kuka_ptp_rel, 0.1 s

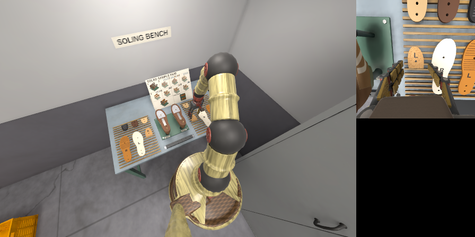R joints 24 23 36 93 1 28 -29, 521 -219 71, 0 1 -100, 6 -100 -1, 71. Torso joints 287. Base. Camera 41 159 957, 48 -22 -85, -41 -91 0

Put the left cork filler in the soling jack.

PTP_REL {A1 0.04, A2 0.69, A3 0.34, A4 -0.32, A5 0.02, A6 -0.73, A7 -0.06}
